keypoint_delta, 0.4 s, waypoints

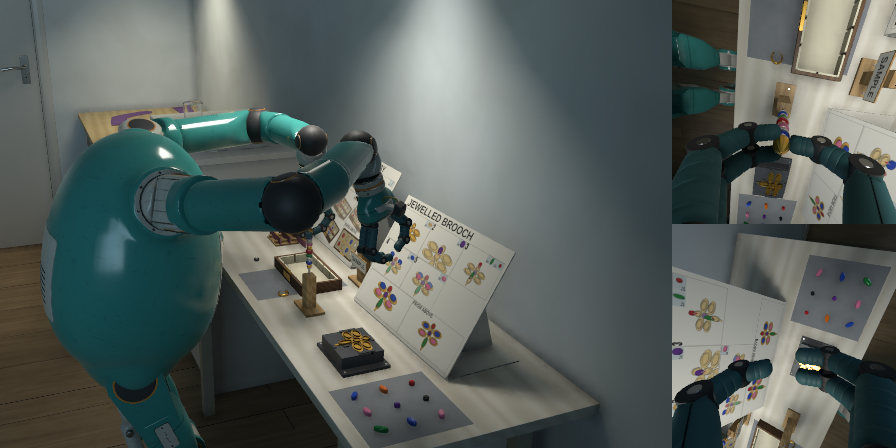R 123 577 1409, 33 94 6, -70 29 -65, 22, tips 0 -20 130, 12 19 131, -12 19 130. L -51 652 1708, -1 100 0, 87 1 50, 6, tips 0 13 129, 12 -11 131, -12 -9 130. Base. Camera 846, 1 34 94, 100 -2 0

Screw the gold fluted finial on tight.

R500500499503498505497502499t500500500i500499500m500500500 L500499500497501480504501519t500496498i500504498m500503499 B500500500
